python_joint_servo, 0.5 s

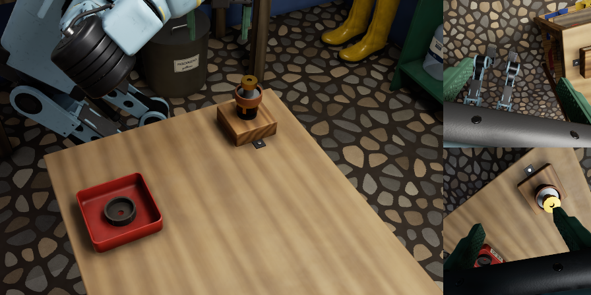R joints -4 110 74 123 -55 109 140, 346 -333 232, 0 -1 -100, 99 11 0, 90. L joints 154 -1 -84 76 -60 102 -98, 425 -76 262, 0 0 -100, 0 -100 0, 110. Torso joints 323. Camera 379 -1176 782, -2 70 -72, 100 4 2
right.servo_j([-0.066, 1.918, 1.296, 2.145, -0.967, 1.909, 2.444])
right.gripper.move(0.090)
left.servo_j([2.690, -0.021, -1.457, 1.326, -1.051, 1.781, -1.706])
left.gripper.move(0.110)
torso.move(0.323)

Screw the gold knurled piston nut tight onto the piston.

finish()
